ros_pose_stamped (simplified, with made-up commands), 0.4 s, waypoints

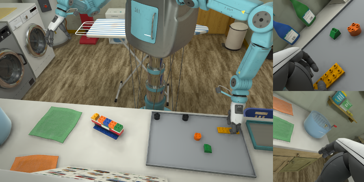R 476 -308 282, 0 0 -100, 100 0 0, 96, tips 15 -12 123, 21 106 124, 4 106 125. L 153 611 30, 0 0 -100, -78 -63 0, 15, tips 17 -26 106, 17 -68 107, 7 -44 74. Base. Camera 823 729 794, -48 -56 -68, -73 68 -5
right_pose: {position: {x: 0.4761, y: -0.3083, z: 0.2821}, orientation: {x: 0.707, y: 0.707, z: 0.000, w: 0.000}}
right_gripper: {position: 0.0960}
right_thumb: {thumb_x: 0.0150, thumb_y: -0.0120, thumb_z: 0.1231}
right_index: {index_x: 0.0212, index_y: 0.1056, index_z: 0.1243}
right_middle: {middle_x: 0.0040, middle_y: 0.1063, middle_z: 0.1253}
left_pose: {position: {x: 0.1529, y: 0.6111, z: 0.0303}, orientation: {x: 0.902, y: -0.431, z: -0.002, w: 0.001}}
left_gripper: {position: 0.0151}
left_thumb: {thumb_x: 0.0170, thumb_y: -0.0256, thumb_z: 0.1060}
left_index: {index_x: 0.0174, index_y: -0.0679, index_z: 0.1074}
left_middle: {middle_x: 0.0066, middle_y: -0.0436, middle_z: 0.0743}
base: {forward: 0.0000, left: 0.0000, turn_left: 0.000}

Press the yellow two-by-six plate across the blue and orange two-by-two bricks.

right_pose: {position: {x: 0.4760, y: -0.3082, z: 0.2822}, orientation: {x: 0.707, y: 0.707, z: 0.000, w: 0.000}}
left_pose: {position: {x: 0.1521, y: 0.6109, z: 0.0093}, orientation: {x: 0.899, y: -0.437, z: -0.004, w: 0.002}}
left_gripper: {position: 0.0118}
left_thumb: {thumb_x: 0.0170, thumb_y: -0.0291, thumb_z: 0.1060}
left_index: {index_x: 0.0174, index_y: -0.0644, index_z: 0.1074}
left_middle: {middle_x: 0.0066, middle_y: -0.0435, middle_z: 0.0743}
base: {forward: -0.0003, left: 0.0004, turn_left: 0.000}
